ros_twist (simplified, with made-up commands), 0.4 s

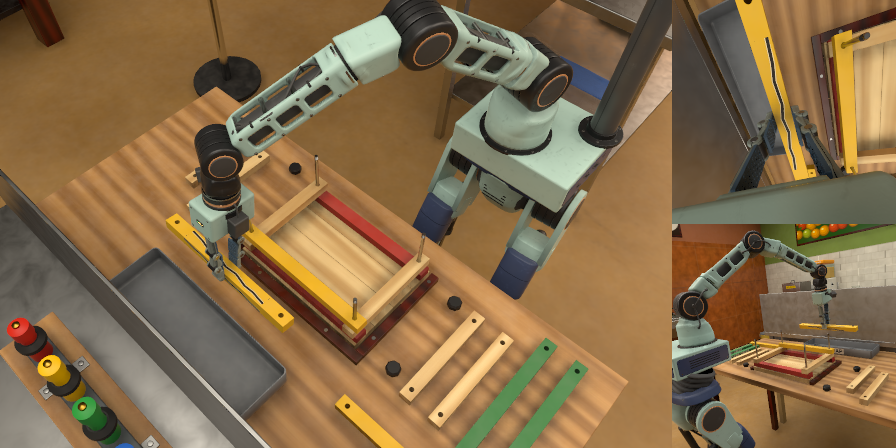R 646 -222 180, 15 0 -99, -99 1 -15, 27. Base. Camera 940 347 1154, -42 -40 -81, -68 73 -1

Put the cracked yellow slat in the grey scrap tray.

twist: {linear: {x: 0.188, y: -0.047, z: -0.133}, angular: {x: 0.01, y: -0.09, z: 0.00}}
gripper: {position: 0.000}
cmd_vel: {linear: {x: 0.000, y: 0.000}, angular: {z: 0.000}}
